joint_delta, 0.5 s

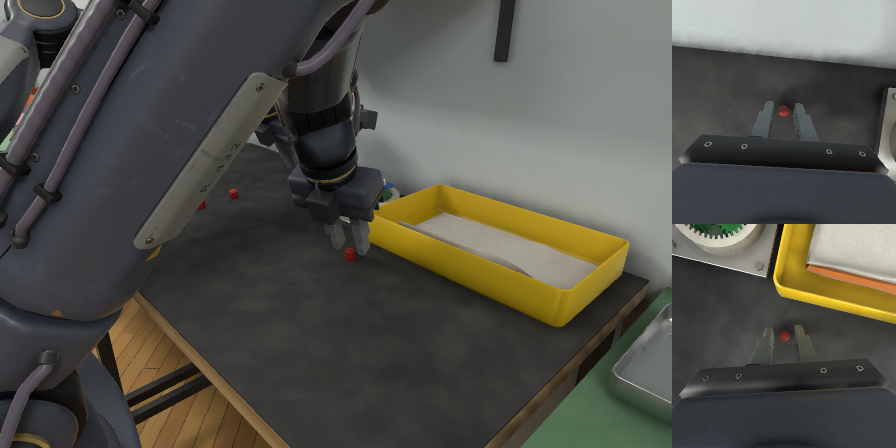R joints 12 30 38 110 -60 45 -136, 493 -107 848, 37 9 -93, 26 -97 1, 28. L joints 19 49 38 70 -61 55 -153, 677 222 849, 43 -2 -90, -5 -100 0, 27. Torso joints 388. Base. Camera 60 -515 1144, 64 65 -41, 71 -71 -1

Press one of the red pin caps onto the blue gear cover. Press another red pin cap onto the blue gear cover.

R498509490506484488512500 L501507494505494488507500
